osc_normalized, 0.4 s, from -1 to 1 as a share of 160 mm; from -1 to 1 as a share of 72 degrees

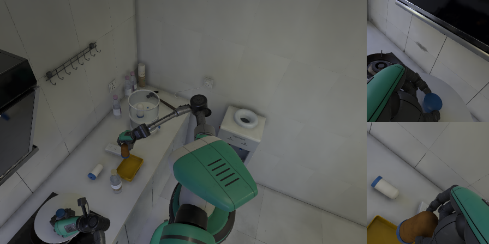R 462 -304 235, 6 0 -100, 99 -16 6, 26, tips 15 19 124, 15 74 125, 7 45 62, -10 43 56, -22 42 51. L 544 167 345, 63 -52 -58, -63 -77 -1, 18, tips 15 -24 124, 15 -69 125, 6 -45 63, -10 -43 56, -22 -42 51. Base. Camera 70 460 1366, 7 -68 -73, -97 -21 11

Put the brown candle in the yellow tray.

[-0.066, -0.048, -0.511, 0.005, 0.043, -0.011, 0.77, 0.000, 0.000, 0.000, 0.000, 0.000, 0.000, 0.000, 0.000, 0.000, 0.000, 0.000, 0.000, 0.000, 0.000, 0.000, 0.000, 0.000, 0.000, 0.000, 0.000, 0.000, 0.95, 0.000, 0.000, 0.000, 0.000, 0.000, 0.000, 0.000, 0.000, 0.000, 0.000, 0.000, 0.000, 0.000, 0.000, 0.000, 0.000, 0.000, 0.000]
